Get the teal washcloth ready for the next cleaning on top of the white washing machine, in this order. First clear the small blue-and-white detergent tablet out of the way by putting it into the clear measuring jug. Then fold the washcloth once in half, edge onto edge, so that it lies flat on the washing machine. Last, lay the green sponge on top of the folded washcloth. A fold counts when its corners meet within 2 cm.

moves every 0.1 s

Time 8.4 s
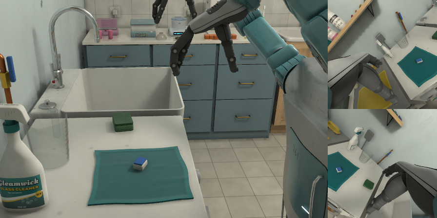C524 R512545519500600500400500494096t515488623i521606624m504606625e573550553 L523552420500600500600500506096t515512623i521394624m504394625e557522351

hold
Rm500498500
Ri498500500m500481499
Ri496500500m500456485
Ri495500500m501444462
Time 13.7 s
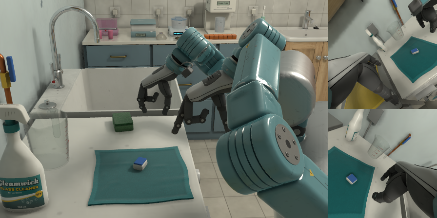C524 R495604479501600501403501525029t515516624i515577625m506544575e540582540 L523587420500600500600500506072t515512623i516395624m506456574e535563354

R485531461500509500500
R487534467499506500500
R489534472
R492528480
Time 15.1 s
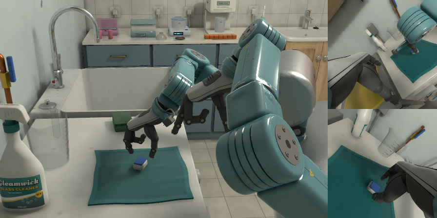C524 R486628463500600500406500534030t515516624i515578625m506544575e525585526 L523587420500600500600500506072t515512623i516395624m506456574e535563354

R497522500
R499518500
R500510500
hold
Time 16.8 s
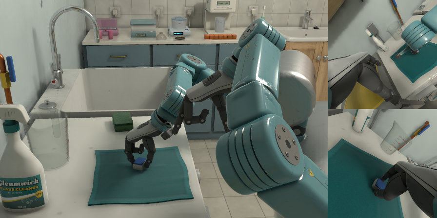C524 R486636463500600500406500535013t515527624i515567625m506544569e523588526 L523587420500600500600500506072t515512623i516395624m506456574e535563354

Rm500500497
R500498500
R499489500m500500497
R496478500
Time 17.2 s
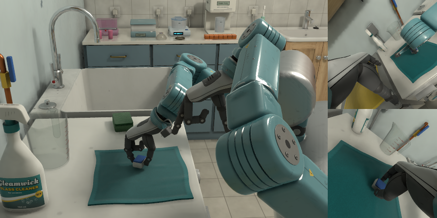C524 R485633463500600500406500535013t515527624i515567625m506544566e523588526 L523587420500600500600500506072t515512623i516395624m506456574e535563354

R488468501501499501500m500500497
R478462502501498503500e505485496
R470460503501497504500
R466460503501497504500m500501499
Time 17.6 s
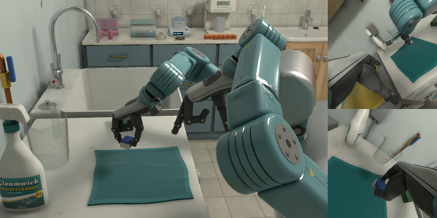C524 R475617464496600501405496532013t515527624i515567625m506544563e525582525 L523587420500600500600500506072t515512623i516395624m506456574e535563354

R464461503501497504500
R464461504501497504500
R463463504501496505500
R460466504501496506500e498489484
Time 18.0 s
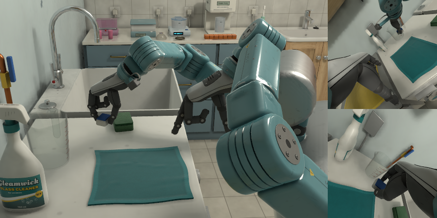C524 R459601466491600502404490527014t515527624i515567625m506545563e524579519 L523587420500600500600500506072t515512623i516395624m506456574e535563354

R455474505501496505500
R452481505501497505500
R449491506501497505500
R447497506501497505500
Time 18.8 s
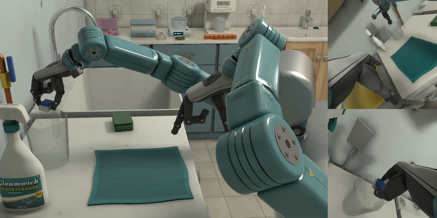C524 R422594471481598504404481518014t515527624i515567625m506545563e514581495 L523587420500600500600500506072t515512623i516395624m506456574e535563354

R487501501
R495500500
hold
hold
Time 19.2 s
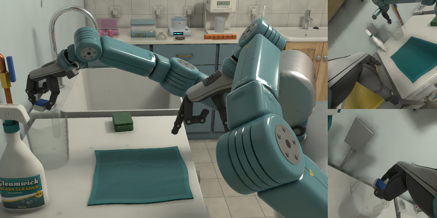C524 R418594471479598505404479518014t515527624i515567625m506545563e513582491 L523587420500600500600500506072t515512623i516395624m506456574e535563354

hold
hold
R500509501499499499500
R501519501499499497500
R500529501498500494500
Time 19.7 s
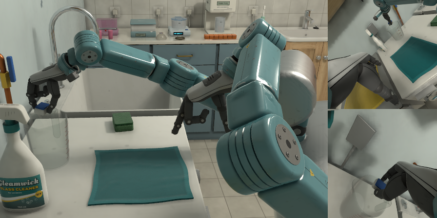C524 R419598471481598504403481517014t515527624i515567625m506545563e513584494 L523587420500600500600500506072t515512623i516395624m506456574e535563354

R500535500498500493500e495511504
R499539500498500492500e495513502 Le500500500
R499538501499500492500
R498538500499500492500
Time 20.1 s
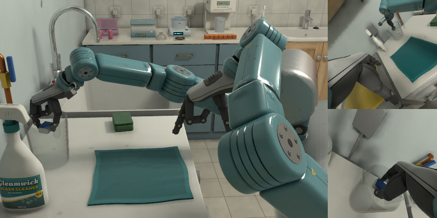C524 R419614471492600501402492518014t515527624i515567625m506545563e511590494 L523587420500600500600500506072t515512623i516395624m506456574e535563354

R498530500499500493500
R501523501499500495500
R499521499499499495500
R498520500499500496500
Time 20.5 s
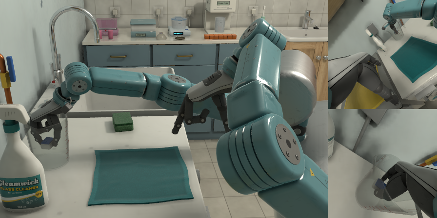C524 R419624471500600500402500517014t515527624i515567625m506545563e509595492 L523587420500600500600500506072t515512623i516395624m506456574e535563354

R500515499500500497500t500509498i501491498
R501509500500500498500t500503499i500497499
R500503500t500499500i500501500
Rt500499500i500501500
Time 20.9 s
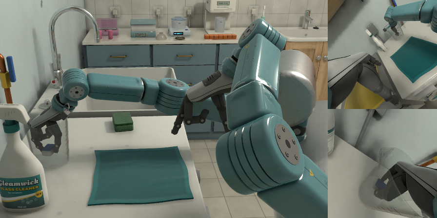C524 R419630471504600499402504517015t515526624i515568625m506545563e508597491 L523587420500600500600500506072t515512623i516395624m506456574e535563354

Rt500498500i500502500
Rt500498500i500502500
Rt500497500i500502500
Ri500502500m500499503
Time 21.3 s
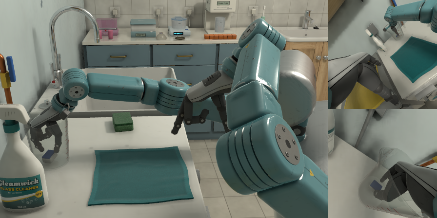C524 R419630471504600499402504517019t515524624i515570625m506545563e508597490 L523587420500600500600500506072t515512623i516395624m506456574e535563354

Ri500502500m500499506
Rt500499500
Rt500499500m500500506
Rm500500505
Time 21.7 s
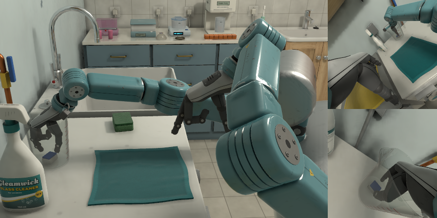C524 R419630471504600499402504517021t515522624i515572625m506544568e508596490 L523587420500600500600500506072t515512623i516395624m506456574e535563354

Rm500500502
Rm500500502
Rm500500502
R500499500 L499501500t500497501i500502501
R500490500500500502500m500500502 L494504501t500492501i500508501e502499498
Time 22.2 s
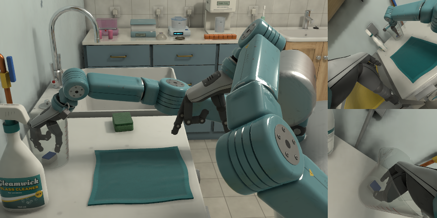C524 R419629471504600499402504517021t515522624i515572625m507543573e508596490 L523588420500600500600500506070t515511623i516396624m506456574e535563354

R501478500501500505500 L486508501t500489501i500511501e505497494
R501465500502500507500 L479511502500499499500t500488501i500512501e505497494
R502456500502500509500 L473515503t499488500i499513500e499502496
R502450499501500510500 L467518503t499488500i499513500e491509500
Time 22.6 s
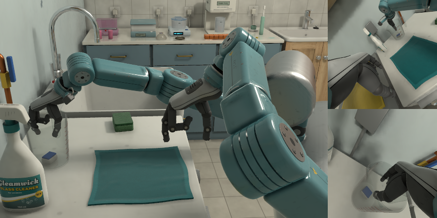C524 R419614471492600501402492517021t515522624i515572625m507543574e510591493 L513593421501600500600499507047t515496625i515412625m506456574e536562352

R503449501501500510500t500502500i500498500 L464520504500499500500t500489500i500511500e487513502
R510453503502499508500t500504500i500496500 L463521504500499499500t500489500i500512500
R521461506502496505500t500500501i501500500e512479525 L463521504t500490500i500512500
R534476510500493499500t501504500i501496500m500500499 L463521504500499500500t500491500i500511500
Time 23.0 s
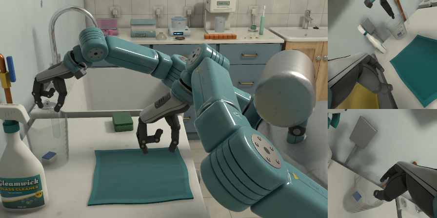C524 R425595473483598503402482513018t515523624i515571625m507543574e515582499 L497602423503600500600497508026t515483625i515427625m506456574e530569354

R544491514500491493500t500501500i500498500m500501500 L464521504501499500500t500491500i500505500
R548502515500489489500t500503500 L464521505501499500500t500499499i500504499
R547509514500489488500t500508499i500493499m500500498 L463521504500499500500t501485497i502517496m500500498
R541521513499490490500t500501500i500498500m499500500e514510538 L464522503500499500500t501497500i500502500m500500501e490513510
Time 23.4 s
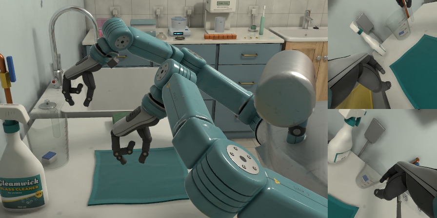C524 R445596478495600501400495498011t515529624i515566625m507544573e521581517 L482611425504600500599496510010t515473623i516439624m506456573e525576358

R533534510499493493500t500499500i500501500m500500501e513515536 L465523504500499499500t501490498i501508498m500500499e492513509
R522546507500495494500e509522530 L467525504t500503501i499492502m500500501
R513551504500497495500m500500501e505524523 L469527503
R509550503500498497500e505522518 L473527502
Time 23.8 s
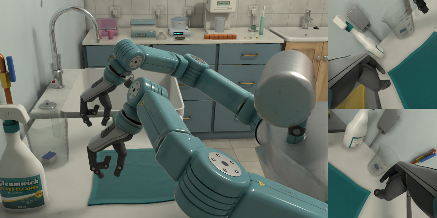C524 R454616481502600501400502492015t515526624i515568625m506544574e526589531 L468622427505600500599495511013t515473624i516433625m506456574e521582363

R508545502500498498500e504520515 L479523502
R506535502500498498500e503514510 L486518502
R504525501 L490514501
R503511500499499499500 L495507501
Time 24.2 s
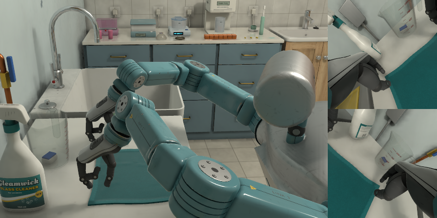C524 R456628481504600501401504490015t515526624i515568625m506544574e528596536 L462629428505600500599495511015t515474624i515432626m506456574e518587365

R501504500
hold
hold
R501507500500501500500 L500507499
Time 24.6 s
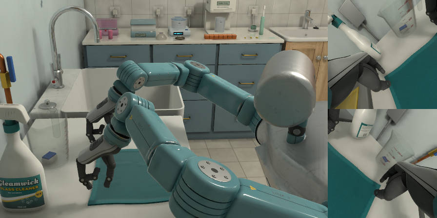C524 R456629481504600500401504489015t515526624i515568625m506544574e528596536 L462629428505600500599495511015t515474624i515432626m506456574e518588365

R501515500 L500514499501501501500
R500518500501501500500 L500518499
R501515500 L501515500
R501509500 L501509501
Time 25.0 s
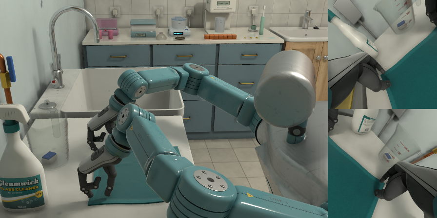C524 R457636481504600501401504490015t515526624i515568625m506544574e528599537 L462636428504600501599496510015t515474624i515432626m506456574e517591363

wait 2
R500500500
L500500500
R500502500 L500502500
R500504500 L500503500
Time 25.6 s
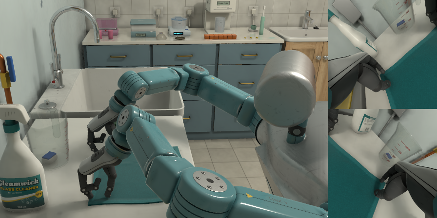C524 R457637481504600501401504490015t515526624i515568625m506544574e528599537 L462637428504600501599496510015t515474624i515432626m506456574e517591363

R500505500 L500503500
R500505500 L500503500
R500506500 L500504500
L500505500
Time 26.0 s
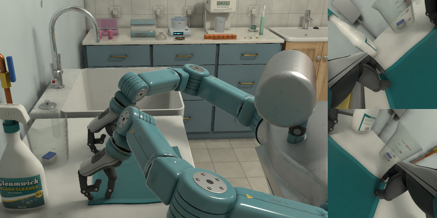C524 R456637481503600501401503491014t515526624i515567625m506544574e528600537 L462638428504600501599496510015t515474624i515432626m506456574e517592363

L500505500
Ri499501501 Li499500500
Rt500503499i500499500
Rt501508498i501495499m500500497
Rt501510498i501492498
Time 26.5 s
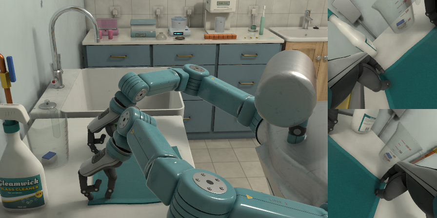C524 R456638481503600501400503491009t515530623i516565624m506544573e528600537 L462638428503600501599497510015t515474624i515432625m506456574e517592363

R501505501t501507499i501494499m500500497
Rt500506499i500495499m500500497 Lt500499500i500502500
Rt501516495i502485495m500500497 Lt500496500i500505500
Rt503528487i505473487m500500497
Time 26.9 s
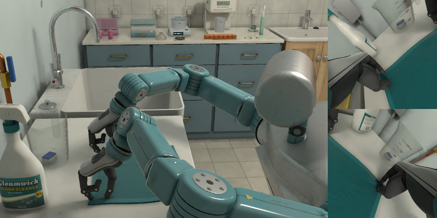C524 R457638481504600501401504490000t516539621i516556622m506544569e528600537 L462638428503600501599497510012t515473624i515434625m506456574e517592363

R500504500t504531484i506471485m500500497 Lt500496500i501505500
Rm500500497 L500504499t500496500i501506500
Rt504530484i506471484m500500497 Lt500496500
Rt504531483i506470483m500500497 L500504500t500496500i501505500
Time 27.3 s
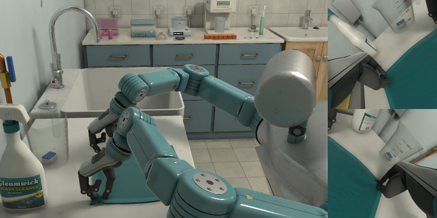C524 R457638481504600501401504491000t516540622i516556623m507544565e528600537 L462638428503600501599497510005t516468624i516440626m506456574e517592363

Rt504532483 Lt499496500i500505500
R500505500i506469482m500501498 Lt499496500i500505500
Rt504532482 Lt500496500i501505500
Rt504533482i506468481 Lt500495500i501506500
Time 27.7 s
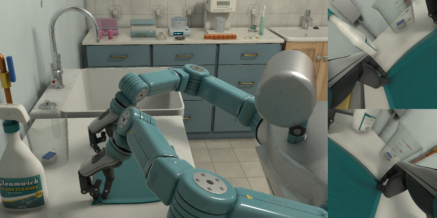C524 R457638481503600501401504491000t516541622i517556623m507545563e528600537 L462638428503600501599497510000t515465625i516444626m506456574e517592363

R499504500 Lt500495500i501506499
Lt500494500i501507499
Lt500493499i500503499
R500505500t504533481i506467481 Lt501485495i502515495m500500499
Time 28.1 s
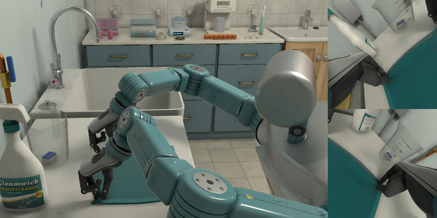C524 R457638481504600501401504491000t516541622i517556623m507545563e528600537 L462638428503600501599496510000t515464626i516447626m506456574e517592363

Lt503469486i506530485m500500497
Lt506457475i510542473
Rt504534481i507467480 L499503500t506456475i510542472m500500497
Lm500500497
Lm500500497
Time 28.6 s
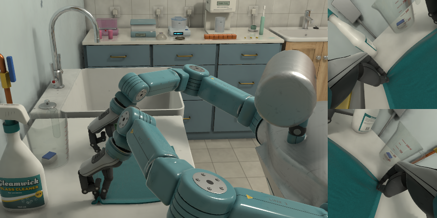C524 R457638481503600501401504491000t516541622i516556624m507545563e528600537 L462638428504600501599496510000t515462625i516448626m506456571e517592363

R500505501 Lm500500497
R500504501i507466480 L500503500m500500497
R503497501 L504495500m500500497
R507487502500500499500 L508485501m500500497
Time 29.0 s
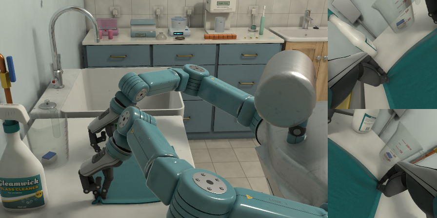C524 R457637481504600501401504490000t516541623i517556624m507545563e528600537 L463637428504600501599496510000t515462625i516448626m506456566e517592363

R514475503t504535480 L515474502m500500497
R519469503500500499500i507466479 L521469503m500499498
R514478502 L516477502m500499498
R505491501
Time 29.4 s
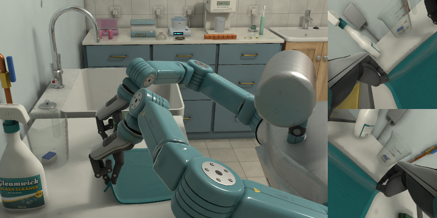C524 R463627482505600501401505490000t516541623i517556624m507545563e531596539 L470626429503600501599496510000t515462625i516448626m506455563e519586362

L500500500
hold
hold
L500500500
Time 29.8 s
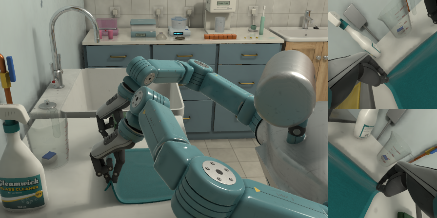C524 R464627482505600501401505490000t516541623i517556624m507545563e531596539 L470626429504600501599496510000t515462625i516448626m506455563e519586362

hold
R506495500 L507495501
R519483501500499500500e502498501 L520485503499499501500e506486499
R530479503e514491511 L532482504499499502500e509482498
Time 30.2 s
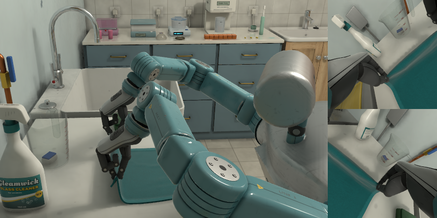C524 R469622482505600501401505490000t516541623i517556624m507545563e532596540 L475622429503600500599497511000t515462625i516448626m506455563e520583362

R536489505500499499500e519492514 L538490506e507487495
R536503505e519500516 L539504506500500501500e504493497
R534514505500500498500 L536514505
R533517505500500498500 L534517505
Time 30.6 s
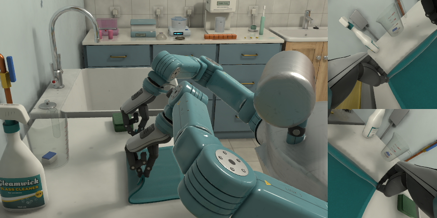C524 R484624484506600501401506489000t516541623i517556624m507545563e540596546 L491624431501600500599499511000t515462625i516448626m506455563e522580360

R531516504 L533516504499499500500
R528515504500499498500 L530515504
R523512504 L525512504
R516508502 L518508503500500500500
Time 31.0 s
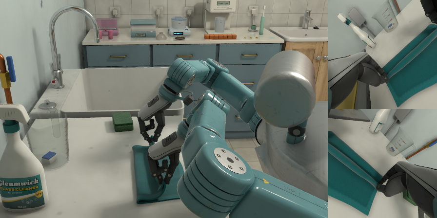C524 R495630486508600501401508488000t516541623i517556624m507545563e546599551 L503630432500600499599500512000t515462625i516448626m506455563e522580362

R508504501500500499500 L509504501
hold
hold
hold
L501500500
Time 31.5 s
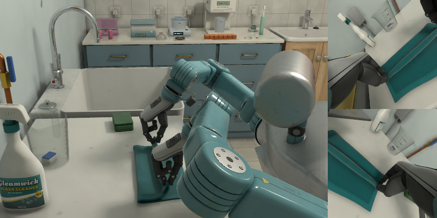C524 R496630486508600501401509488000t516541623i517556624m507545563e547600552 L505630433500600499599500512000t515462625i516448626m506455563e522580363

L503500501
L504500501
Ri507466480 L503500501t505458476i509541473
Rt503524488i505476487m500500502 L502500500t503470484i506530483m500500503
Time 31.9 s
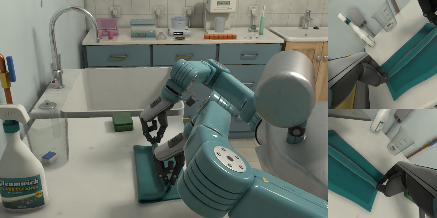C524 R496630486509600501401509488000t516541623i516556624m507545563e547600552 L506630433500600499599500512000t515462625i516448626m506455563e522580363

Rt500502498i501496498m500500504 Lt501494496i501503497m500501506
Rt499486501i499512501m500499510 Lt500512499i499486499m500501510
Rt499483501i499514501 Lt499515500i498483499m500501508
Rt499482502i498516502 Lt499517501i498482499m500502504
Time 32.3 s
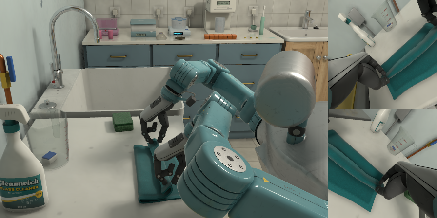C524 R496630486509600501401509488008t515531623i516564625m507543572e547600552 L506630433500600499599500512007t515469624i516438625m506457572e522580363

Rt499492501i499506501 Lt500508500i499492500m500500502
Rt500499500m500500501 Lt500502500
Rt500502500i500498500 Lt500499500i500502501
R500501500 L500501500m500499501
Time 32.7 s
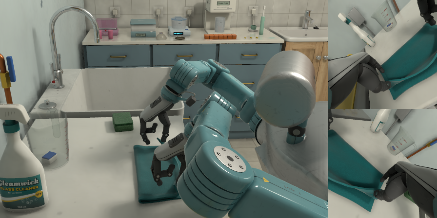C524 R496630486509600501401509488019t515523624i515570626m507543573e547600552 L506630433500600499599500512019t515477624i515429625m506457573e522580363

R500502500 L500502500
R500504500 L500504500t500499500
R500505500 L500504500
R500505500 L500505500
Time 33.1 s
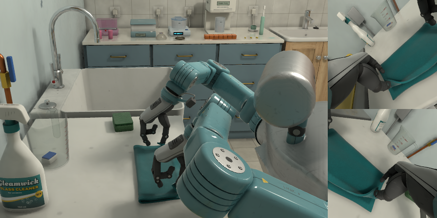C524 R496631486509600501401509488017t515524624i515570626m507543574e548601552 L506631433500600500599500512018t515476624i515430626m506456574e522580363

R500505500 L500505500
R500505500 L500505500
R502505500 L501505500
R509503501 L507503501e501498503
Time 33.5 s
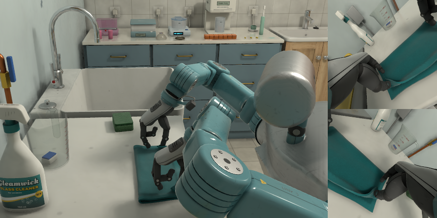C524 R496634486509600501401509488017t515524624i515570626m507543574e548601552 L506634433500600500599500512017t515476624i515430626m506456574e521581363

R516501503 L514501502e503493503
R521500503 L518500503e506488506
R523500503 L519499503e509483506
R522499503 L517496502e508486505
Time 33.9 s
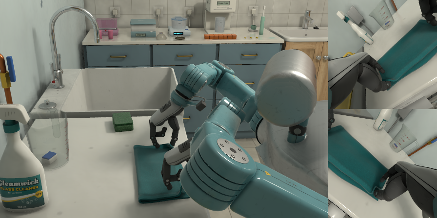C524 R504634487508600501401508488017t515524624i515570626m507543574e553602555 L513634434500600500599500512017t515476624i515430626m506456574e524576366

R520495503 L514490502e507488502
R514484502 L508481501
R507473501 L503474501
R502472500 L500475500
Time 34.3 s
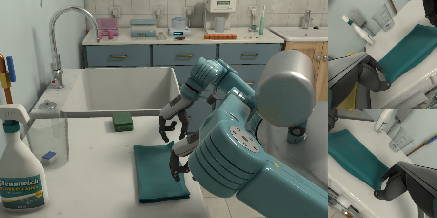C524 R511628487508600501401508489017t515524624i515570626m507543574e555601555 L517627434500600500599500512017t515476624i515430626m506456574e527572366

R500477500 L500481500
R499487500 L500490500
hold
hold
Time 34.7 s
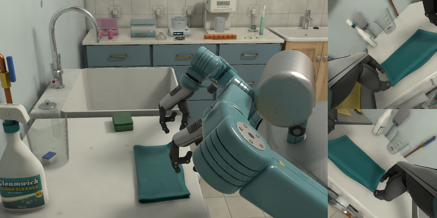C524 R511621487509600501401509488017t515524624i515570626m507543574e554598554 L517622434500600499599500512017t515476624i515430626m506456574e528570365

R500500500
R499501499t500502500i500496500
R492506498500500501500t500504500i500494500
R485513496500500502500t500504500i500494500
R483518495500500503500t500504500i500494500e497502499
